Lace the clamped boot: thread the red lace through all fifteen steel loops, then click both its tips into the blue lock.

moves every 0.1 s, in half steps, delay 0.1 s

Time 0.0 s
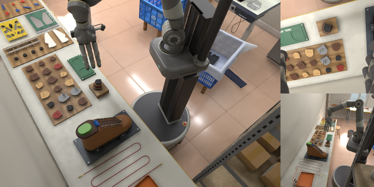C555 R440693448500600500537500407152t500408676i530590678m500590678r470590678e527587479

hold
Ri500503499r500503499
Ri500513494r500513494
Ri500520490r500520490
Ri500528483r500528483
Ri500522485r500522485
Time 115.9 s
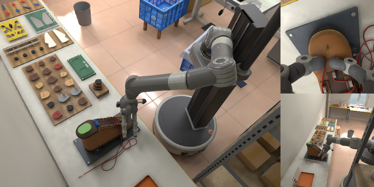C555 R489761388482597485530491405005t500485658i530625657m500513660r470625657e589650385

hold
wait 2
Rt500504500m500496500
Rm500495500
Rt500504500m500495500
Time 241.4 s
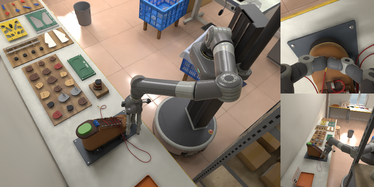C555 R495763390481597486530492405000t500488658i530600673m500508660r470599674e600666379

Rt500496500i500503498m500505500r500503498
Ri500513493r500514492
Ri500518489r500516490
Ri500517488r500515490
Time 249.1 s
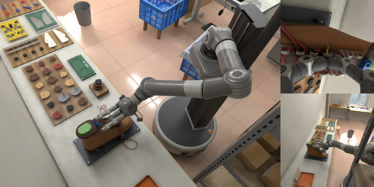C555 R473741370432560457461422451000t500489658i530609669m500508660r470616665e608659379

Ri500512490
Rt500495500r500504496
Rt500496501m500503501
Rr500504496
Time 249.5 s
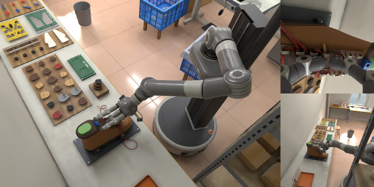C555 R473741370432560457461422451006t500484657i530623658m500513660r470622660e608659379

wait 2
R500498500
R507492503499502498500
R512488504498504497500t500501500
R519490497497510492500
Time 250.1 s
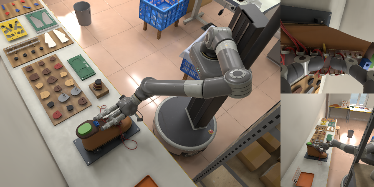C555 R473741370432560457461422452010t500482658i530624657m500515660r470622660e608658379

R524494489497516488500m500499500
R525498483496520486500t500501500e519460511
R522502483495518484500e512462511
R511502488498512489500
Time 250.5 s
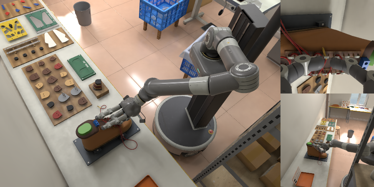C555 R478739369433564462451423458009t500482658i530625657m500515660r470622660e612651381

R502500496
hold
hold
R495506496504492499500
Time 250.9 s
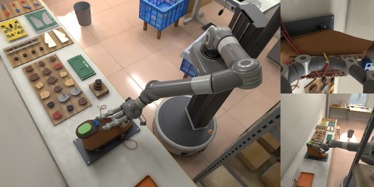C555 R480740367434567466444426463008t500483658i530625657m500514660r470622660e613647382

R490514492509488499500
R490516492507490500500
R493512493
R495508496
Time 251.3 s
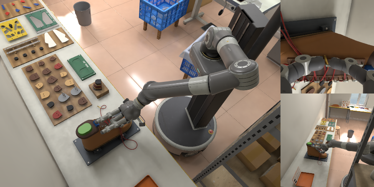C555 R478742365436569465446428456008t500483658i530625657m500514660r470622660e610649382

R495506496
R496504498
hold
hold
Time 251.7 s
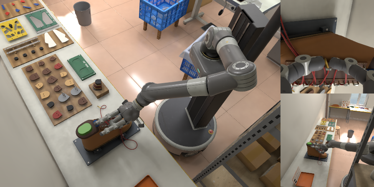C555 R477743364437569465447428456008t500483658i530625657m500514660r470622660e608650382

Rt500505500m500495500r500503497
hold
Rm500495500
Rt500504500m500495500
Rt500504500m500495500
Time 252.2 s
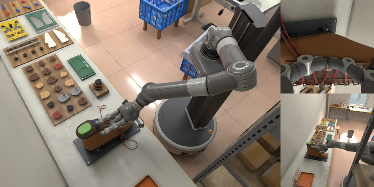C555 R477743364437569465447428456000t500487658i530625657m500510660r470621660e608650382

Rt500504500m500499499
Rt500501499i500499501m500496498r500503497
Rt500502498i500495504m500494497r500499500
R501500497i500493506r500497502
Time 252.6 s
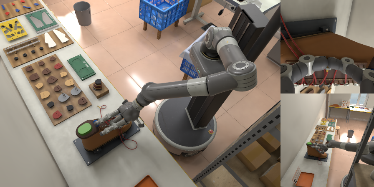C555 R477743364436569465447428456000t500489659i530625657m500509661r470621660e608650382

R506498494498498504500i500492506r500497503
R512496490494498506500i500493506r500499501
R517494486491496504500i500493505
R520494482488494500500i500493505r500499500e511506498
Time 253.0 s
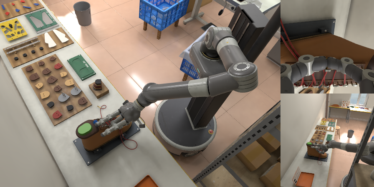C555 R479743363435567463449426457000t500488658i530616663m500508661r470615665e611651381

R518496481487490499500i500492505r500499501
R517498479489490498500
R509500489493496497500i500496503r500496502
Rr500498501
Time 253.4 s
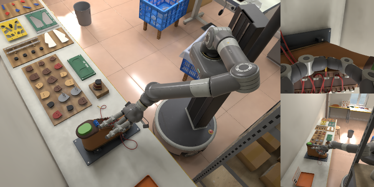C555 R483742359438563453451423460000t500488658i530608669m500507661r470615666e612651381

Ri500498501r500498501
Rr500496503
hold
R509500503507492503500t500503498i500499500m500494497
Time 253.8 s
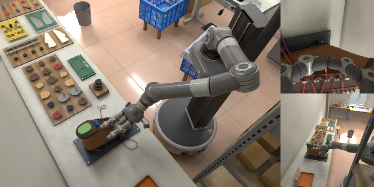C555 R483742358439563453450422461000t500488658i530605671m500507661r470611667e612651381

R526502507520482506500i500498501
R543508515533470507500i500497502e534510497
R551514524543458510500i500497502r500499500e537520495
R549520537547450510500e527524494
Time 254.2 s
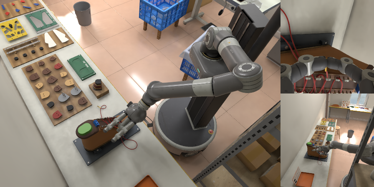C555 R487742359441566454457426448000t500488658i530604672m500507661r470607671e616652381

R545524550546444508500i500498501r500498501e510526493
R540528557546442508500r500496502e504530492
R539530558546442508500e500536493
R537530557547442505500e506542491
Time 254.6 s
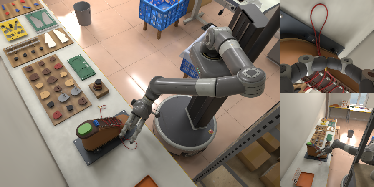C555 R499748370455579459495452413000t500488658i530601673m500507661r470605672e620658379

R537530560547442505500r500497501e509548492
R526528554544440505500e502552492
R508524545541440504500
R480516532537440502500
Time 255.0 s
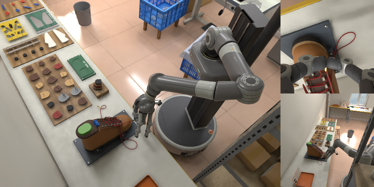C555 R507755383467589470539484409000t500488658i530601673m500507661r470600673e622668377

R453508516532442498500
R439504509527446497500e419530501
R443506509524452496500e424534505
R461512509518466498500
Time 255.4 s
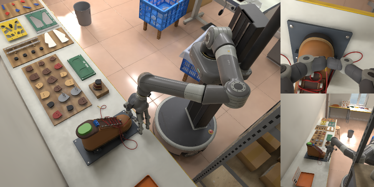C555 R499757388477596481575505434000t500488658i530601673m500507661r470600673e609676377

R483520511507484500500
R498522511
R503518512500500500500
R506512508
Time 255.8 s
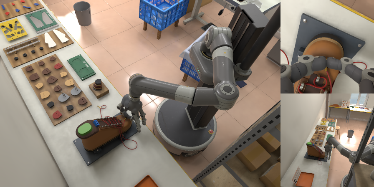C555 R494761390481597486585509448000t500488658i530601673m500507661r470600673e602681377

hold
hold
R500500500
hold
